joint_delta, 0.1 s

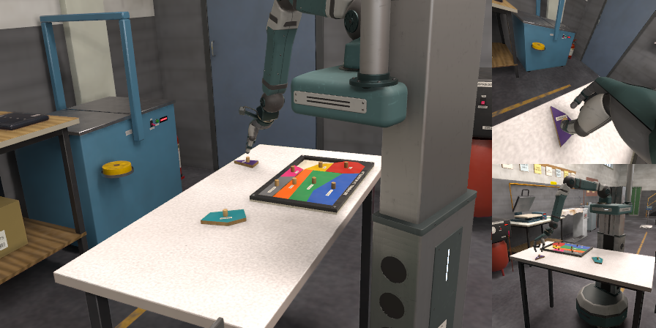R joints 18 72 90 -24 32, 656 -163 865, 24 26 -94, 73 -69 0, 18, tips 15 24 124, 15 70 125, 7 43 74. Torso joints 830. Base. Camera -569 985 1369, 70 -64 -32, -69 -72 -5

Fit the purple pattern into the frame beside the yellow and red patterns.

R499505497494504499t500500500i500500500m500500500 B500500500
